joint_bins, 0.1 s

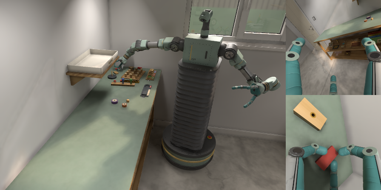R joints -19 82 -126 47 -42 -75 -27, -61 -889 21, 41 -52 -75, -46 -83 33, 32, tips 0 -24 132, 19 11 131, -21 14 132. L joints -12 42 39 118 -93 78 -155, 407 356 241, 68 -71 -18, -71 -70 4, 142, tips 0 82 147, 71 -41 147, -71 -41 147. Torso joints 376. Base. Camera 1759 277 875, -80 -37 -48, -43 90 2

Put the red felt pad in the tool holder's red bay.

135 141 132 149 122 127 115 54 128 128 128 128 128 128 128 128 128 128 128 128 128 128 128 128 255 128 128 128 128 128 128 128 128 128 128 128 128 128
